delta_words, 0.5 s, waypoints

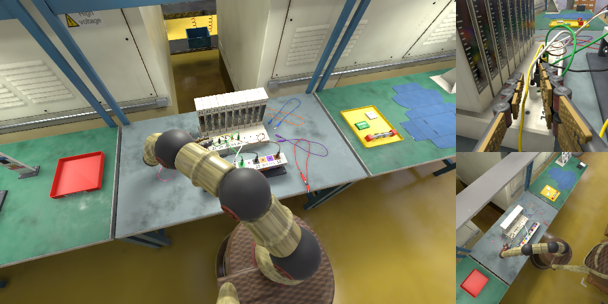R -106 808 554, 87 18 46, 47 -1 -88, 23. Base. Camera 921, 0 86 52, 100 -1 0

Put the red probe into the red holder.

R left 1 up 63 near 14 tipnear 4 cw 21 tipleft 15 open 16 B500500500
